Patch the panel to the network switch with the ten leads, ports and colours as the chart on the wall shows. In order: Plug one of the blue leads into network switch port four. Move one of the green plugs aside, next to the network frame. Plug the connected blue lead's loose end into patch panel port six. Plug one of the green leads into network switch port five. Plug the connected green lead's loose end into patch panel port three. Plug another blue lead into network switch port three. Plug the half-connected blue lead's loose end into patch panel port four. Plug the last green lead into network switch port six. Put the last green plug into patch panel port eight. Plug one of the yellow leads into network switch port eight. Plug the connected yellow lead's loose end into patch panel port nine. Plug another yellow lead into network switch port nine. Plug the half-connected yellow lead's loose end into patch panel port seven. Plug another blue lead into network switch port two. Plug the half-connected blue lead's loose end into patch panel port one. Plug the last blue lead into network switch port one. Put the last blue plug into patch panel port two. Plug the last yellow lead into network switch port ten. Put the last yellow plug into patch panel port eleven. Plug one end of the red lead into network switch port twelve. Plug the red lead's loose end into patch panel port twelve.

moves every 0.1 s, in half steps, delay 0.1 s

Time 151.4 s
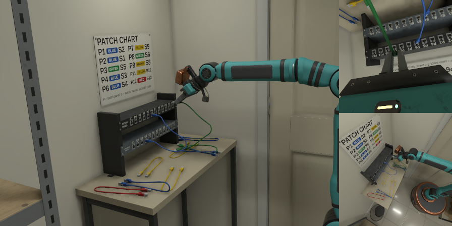C513 R506582655434563541448500415013

R505444503
R510412505
R511392506
R512380508
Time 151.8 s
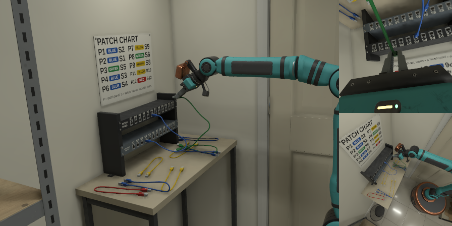C513 R507571656434563541448500415013

R512376508
R512374508
R512378508
R511390506
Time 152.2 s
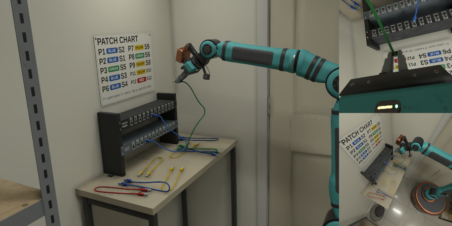C513 R508552657434563541448500415013

R510410505
R507438502
hold
hold
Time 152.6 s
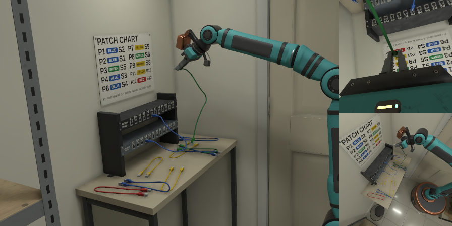C513 R509541658434563541448500415013

hold
hold
hold
hold
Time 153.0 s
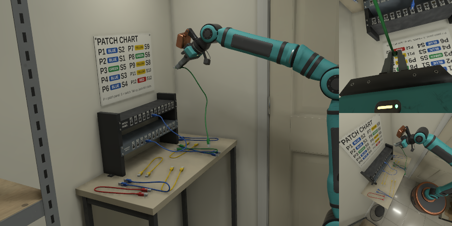C513 R509540658434563541448500415013

hold
hold
hold
hold
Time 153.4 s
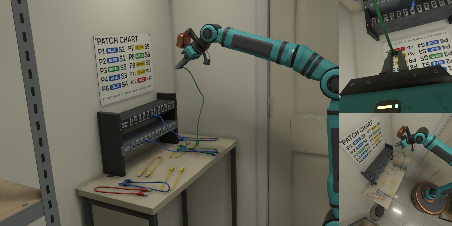C513 R509540658434563541448500415013

hold
R527498485
R549498465
R562500428
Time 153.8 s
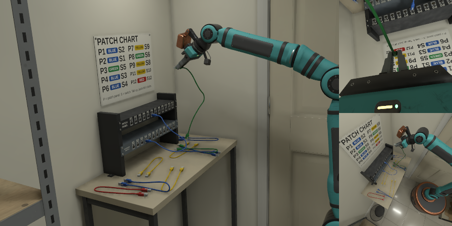C513 R511541657434563541448500415013

R555502395
R511510369
R464512354
R429510348
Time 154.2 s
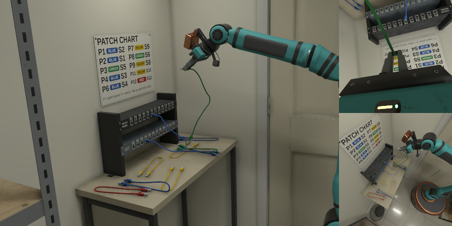C513 R515542639434563541448501415013

R410508348
R397502354
R383504369
R362506397
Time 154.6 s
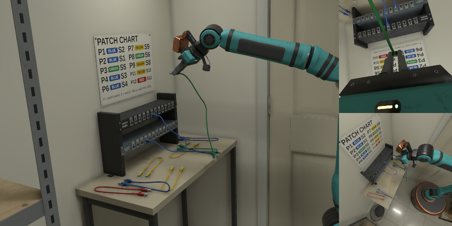C513 R500543616434563541447501415013

R345510426
R336512452
R336514470
R362512482
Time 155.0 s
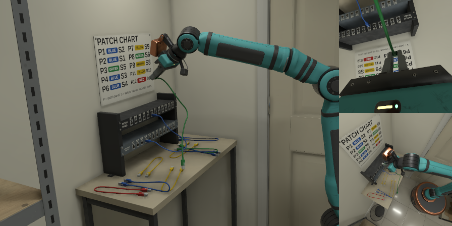C513 R475545606434564541448501415013

R393508490
R437502494
R469498498
hold
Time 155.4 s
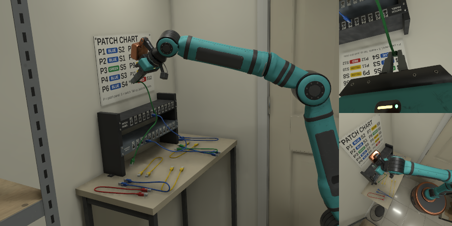C513 R461547605434563541448501415013

hold
hold
hold
hold
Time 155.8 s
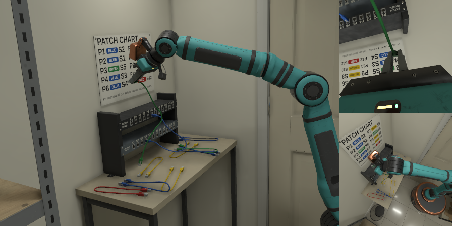C513 R460547605434563541448500415013

hold
hold
hold
hold
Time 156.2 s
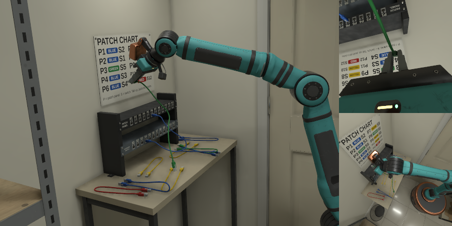C513 R460547605434563541448500415013

hold
hold
hold
E512500
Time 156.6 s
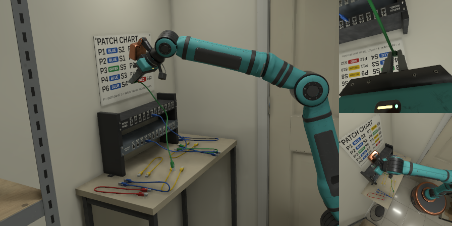C513 R460547605434563541448500415013

E538500
E567500
E585500
E581500
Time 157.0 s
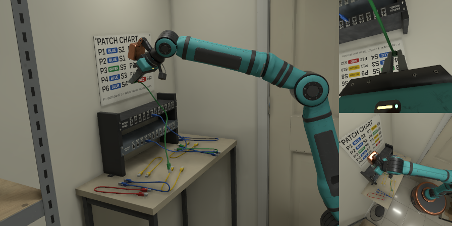C513 R460547605434563541448500415013

E557500
hold
hold
hold
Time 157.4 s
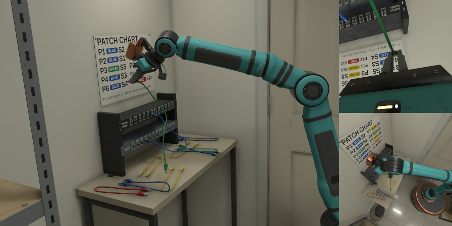C513 R460547605434563541448500415013

hold
hold
hold
hold
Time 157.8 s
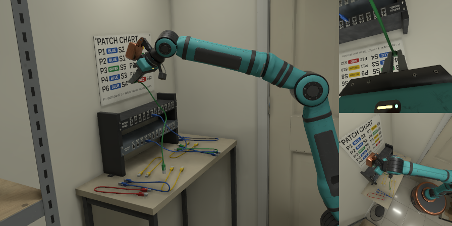C513 R460547605434563541448500415013

R504524500
R504552500499500498500
R510586503
R515608505
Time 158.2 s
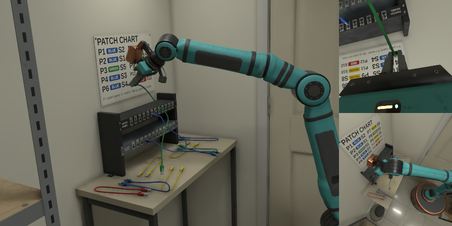C513 R460553605434563541448501415013

R527624508499500498500
R538634513
R541640516
R537646517
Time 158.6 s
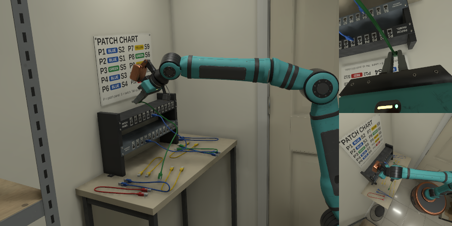C513 R464574607435564541448501415013

R524652516
R516656517
R514652529
R521638546
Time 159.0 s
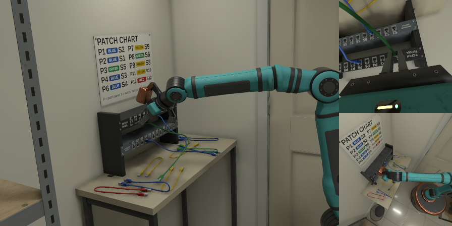C513 R467598610435564541448501415013

R535606570
R549574588
R558540602
R560520605
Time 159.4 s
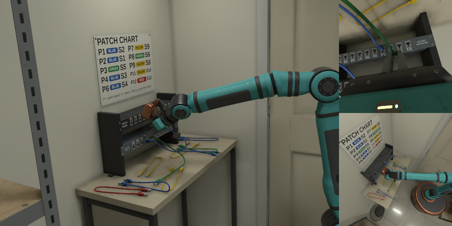C513 R473613622435564540448501414013

R549520595
R534526579
R515538554500500500500
R503538535
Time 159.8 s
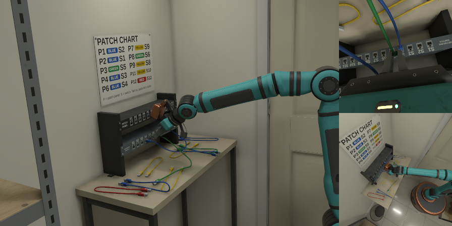C513 R479617635435564540448500414013

R499528518
hold
hold
R503500501
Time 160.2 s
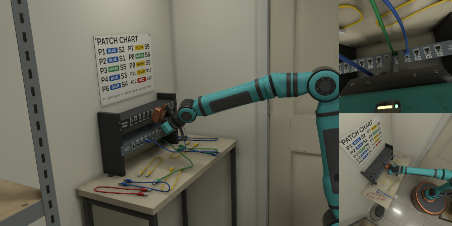C513 R478621637435564540448500414013

hold
hold
hold
R498498501
R493498505501502502500
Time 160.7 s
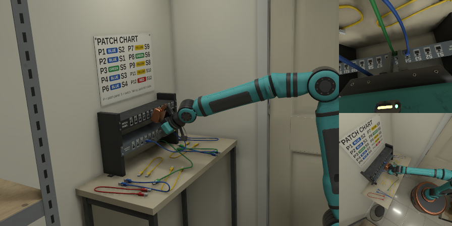C513 R478621638435564540448500414013

R490498506
R489498509
R489498509
R489498509
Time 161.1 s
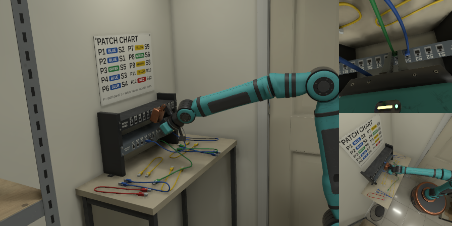C513 R477621639435564541448500415013

R488498507
R488496507
R490498506
hold
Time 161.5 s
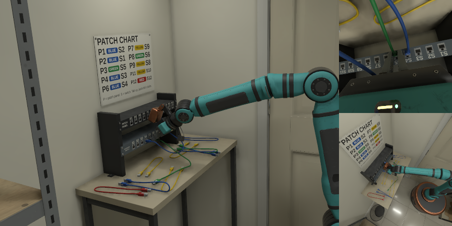C513 R475621640435564541447500415013

R497498503
hold
hold
hold
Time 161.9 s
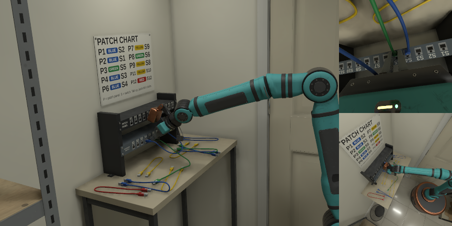C513 R474621640435564541447500415013

R493498505
R488498507
R484498509
R483498511
hold
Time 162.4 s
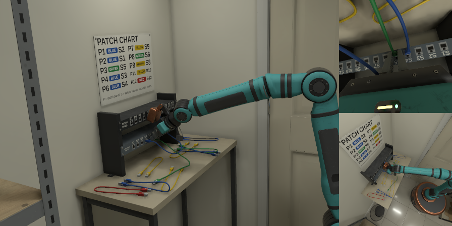C513 R473621641435564541447500415013

hold
R495498504
R500498500
R504498498
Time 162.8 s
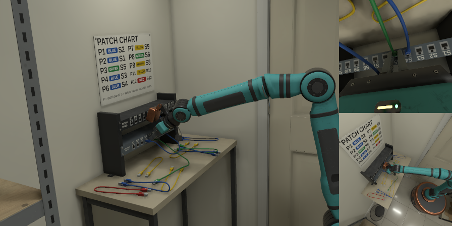C513 R473621641435564540447500415013

R506498498
hold
hold
hold
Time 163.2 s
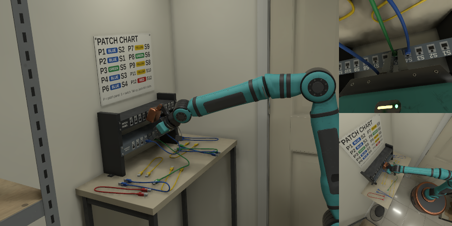C513 R473621641434563541448500415013

R506498498499500498510
R505494496
R511476491
R514456481
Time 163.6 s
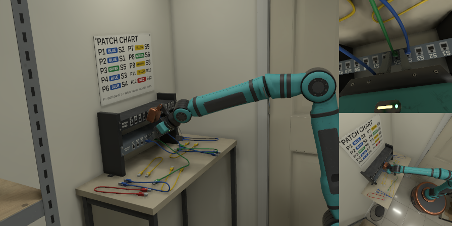C513 R474621640435564541448500415023

R500452448
R481458411500498500500
R458470377499496498500
R450478363499492498500
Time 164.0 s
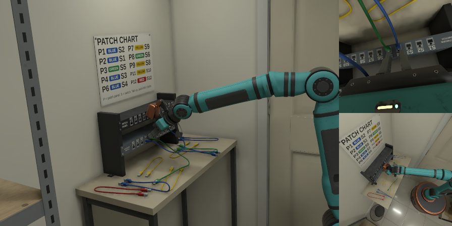C513 R472614629435564540448501414023

R465488370496476495500
R484492384494456491500
R506496406494442489500
R518498428495434489500
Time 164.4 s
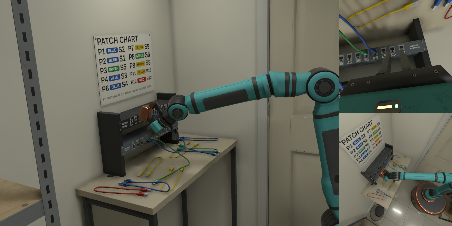C513 R467613610432568527464501407023

R524502442495432489500
R530502448496426486500
R536502446497418484500
R541502440499410484500
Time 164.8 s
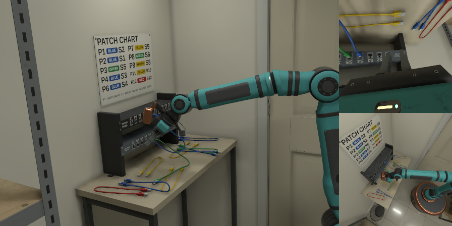C513 R471615601433574500501501400023

R544502436501404482500
R545504434505398483500
R547506435508398482500
R544504440507404483500
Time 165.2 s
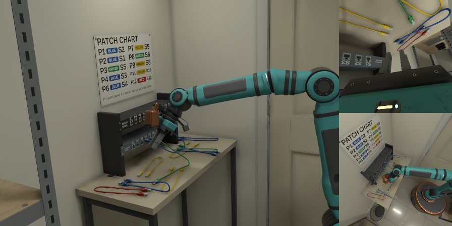C513 R478616591448581471551502414023

R539502449507420488500
R531502463504440490500
R519500479503464495500
hold
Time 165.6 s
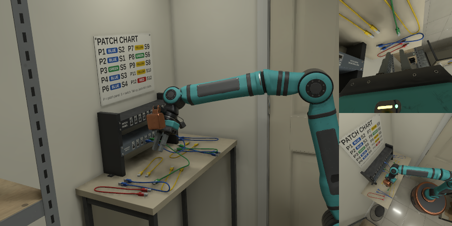C513 R482617584466584458578501438023

hold
hold
hold
R503522494502500503500
R504550484504502507500
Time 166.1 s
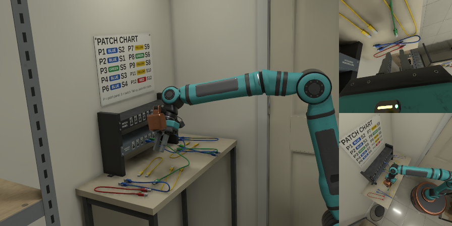C513 R483617584468585458580500440023

R504590472508504514500
R503614466510506517500
R497618467507506517500
R491608473
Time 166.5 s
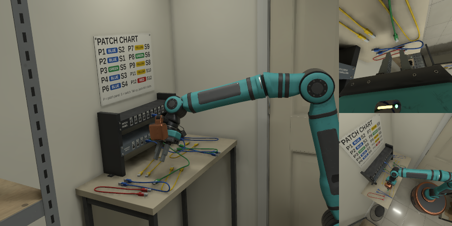C513 R483631579462584462579508439023

R487586482503504505500
R487564487
R493538493
hold
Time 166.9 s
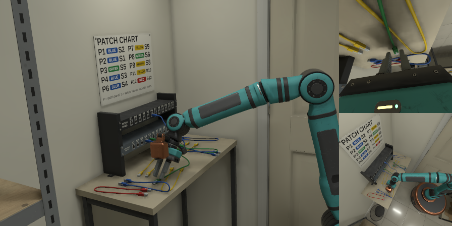C513 R480645576458583464577511438023

hold
hold
R502498499500500500477
hold
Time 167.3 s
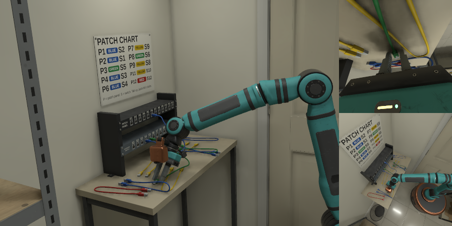C513 R480646576458583464577512437023

hold
hold
R503496501
hold
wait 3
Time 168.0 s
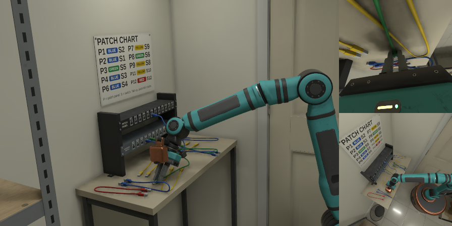C513 R480646576458583464577512437013

R503496501
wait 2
R504472502
R509446506498504501500
R523424521498516501500
R541416538497530499500
R562424557497548499500
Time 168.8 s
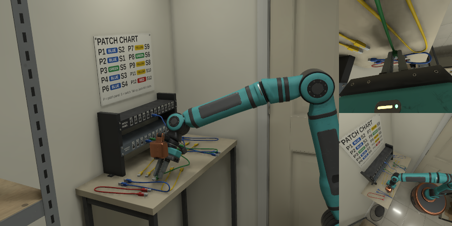C513 R482639578457583465574511434013

R579438571496560498500
R589448582496570498500
R593454588494574497500
R593454588496576499500
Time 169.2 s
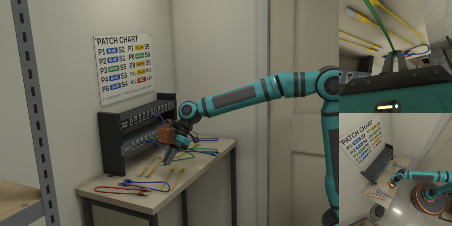C513 R493629589449583478550508414013

R591448587496576499500
R580430579496574500500
R562410571496572500500
R539390553496566501500
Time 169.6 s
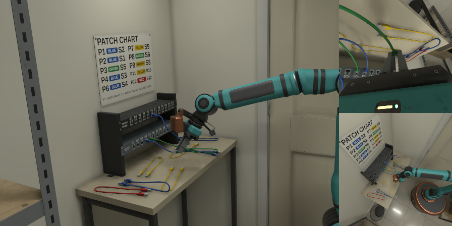C513 R507621602444583497512505401013

R517376538496558501500
R501368526498552502500
R489366522498548502500
R469374521498546502500
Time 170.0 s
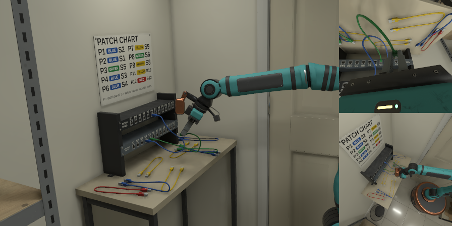C513 R509602608445583513481502402013

R446388524498544502500
R419416524498540502500
R395444527499534502500
R382474531499526502500
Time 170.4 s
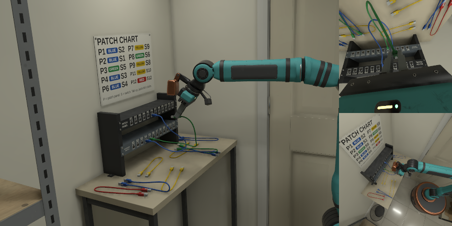C513 R501586612449583524458501409013

R375498535499520503500
R377522543
R385540550
R410548548
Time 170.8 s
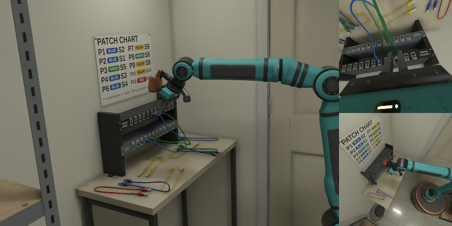C513 R481586618451583529449500414013

R440548542
R468534527
hold
hold
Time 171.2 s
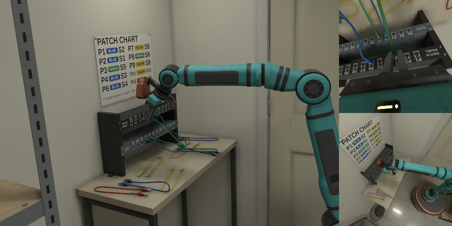C513 R471593624451582529448499414013

hold
hold
hold
R501496502502502499500
R499496503505504498500
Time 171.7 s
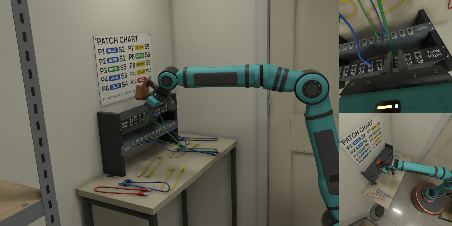C513 R470594624451582529448500414013

R495496504505504498500
R492496506
R490496507502502499500
R491496509
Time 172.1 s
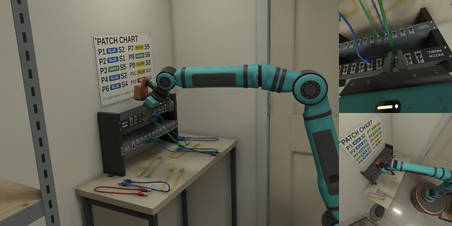C513 R469594625453582532447502415013

R490498507
R491498509
R491498509
hold
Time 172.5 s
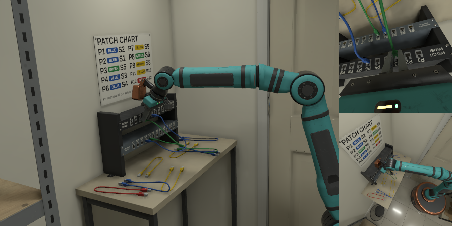C513 R467594626453582532447502415013

hold
hold
R494498507
R489498510
R485498511
